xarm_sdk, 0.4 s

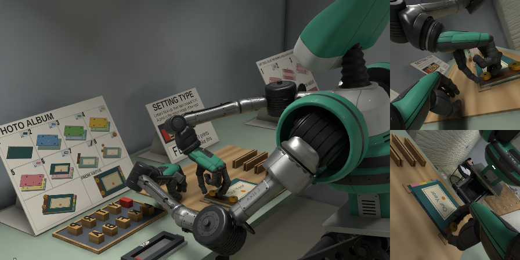R 453 35 821, -2 1 -100, -94 -34 1, 31, tips 15 24 124, 24 69 125, 6 70 126, -10 41 66, -22 39 60. L 540 71 805, -4 -51 -86, -25 84 -48, 12, tips 15 -34 124, 21 -61 126, 4 -61 125, -12 -61 122, -28 -64 109. Base. Camera -425 1378 1522, 55 -78 -31, -82 -57 0
right.set_servo_cartesian([452.6, 34.9, 820.7, 179.1, 0.6, -70.2])
right.set_gripper_position(271)
right.move_thumb(14.7, 24.2, 124.2)
right.move_index(23.7, 69.4, 125.3)
right.move_middle(6.0, 70.2, 125.5)
right.move_ring(-10.0, 40.5, 66.1)
right.move_little(-21.7, 38.8, 59.7)
left.set_servo_cartesian([539.9, 71.3, 805.5, -150.6, -9.3, -168.5])
left.set_gripper_position(108)
left.move_thumb(14.9, -33.5, 123.6)
left.move_index(20.8, -60.5, 125.7)
left.move_middle(4.1, -60.8, 125.4)
left.move_ring(-12.5, -61.1, 121.7)
left.move_little(-27.7, -63.7, 109.3)
base.move(0.0, 0.0, 0.0)

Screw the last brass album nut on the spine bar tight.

right.set_servo_cartesian([454.1, 34.3, 819.2, 179.3, -0.2, -70.8])
right.set_gripper_position(246)
right.move_thumb(14.7, 26.2, 124.2)
right.move_index(23.7, 67.4, 125.3)
right.move_middle(6.0, 67.2, 125.5)
right.move_ring(-10.1, 40.4, 65.5)
right.move_little(-21.5, 38.7, 59.6)
left.set_servo_cartesian([539.5, 71.1, 796.7, -150.8, -9.6, -168.5])
left.set_gripper_position(266)
left.move_thumb(12.2, -15.0, 126.3)
left.move_index(20.8, -60.7, 125.8)
left.move_middle(4.1, -60.8, 125.7)
left.move_little(-27.7, -63.6, 109.3)
base.move(0.1, 0.0, 0.0)
